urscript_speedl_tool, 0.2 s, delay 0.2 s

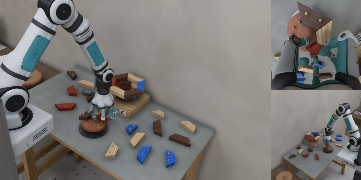R -84 978 1143, -1 100 -1, 91 2 42, 58, tips 0 -37 148, 26 -8 108, 22 30 147, -22 30 147, -25 -9 108. Base. Camera 1048, 5 58 82, 100 -8 0

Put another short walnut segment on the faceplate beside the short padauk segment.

speedl(in_tool([0.042, -0.013, -0.079, -0.03, 0.01, -0.04]), a=5)
rq_move(161)
set_thumb([0.000, 0.000, 0.000])
set_index([0.000, 0.000, 0.000])
set_middle([0.000, 0.000, 0.000])
set_ring([0.000, 0.000, 0.000])
set_little([0.000, 0.000, 0.000])
set_base([0.000, 0.000, 0.00])
